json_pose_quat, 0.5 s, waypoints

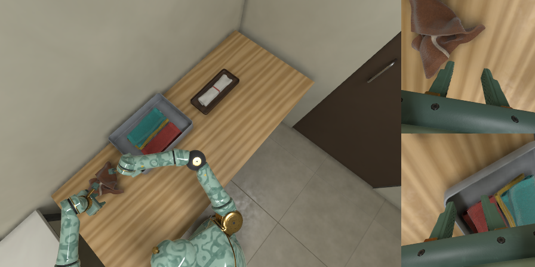R 687 -95 145, 27 3 -96, 94 -22 26, 42. L 676 133 161, 11 -8 -99, -99 0 -11, 45. Base. Camera 287 -216 1180, 24 -22 -94, -72 -69 -2
{"right": {"position": [0.687, -0.095, 0.145], "rotation": [0.074, 0.773, 0.619, 0.117], "gripper": 0.042}, "left": {"position": [0.676, 0.133, 0.161], "rotation": [0.012, -0.703, 0.708, -0.069], "gripper": 0.045}, "base": [0.000, 0.000, 0.000]}

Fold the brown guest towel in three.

{"right": {"position": [0.671, -0.058, 0.133], "rotation": [0.070, 0.848, 0.482, 0.209]}, "left": {"position": [0.640, 0.183, 0.177], "rotation": [-0.072, -0.677, 0.727, -0.085], "gripper": 0.052}}
